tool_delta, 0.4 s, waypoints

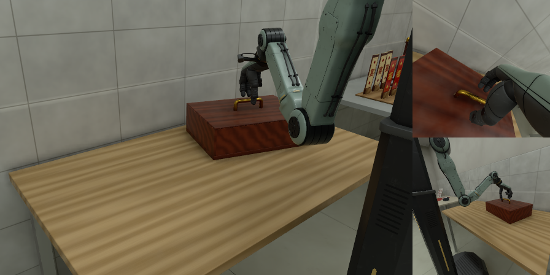R 174 383 1292, 3 100 5, -21 -4 98, 66, tips 19 14 149, 31 98 150, 8 99 150, -14 48 80. Base. Camera 555, 1 40 92, 100 -3 0

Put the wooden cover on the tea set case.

R485484434500500500501t500499500i500500500m500500500 B500500500
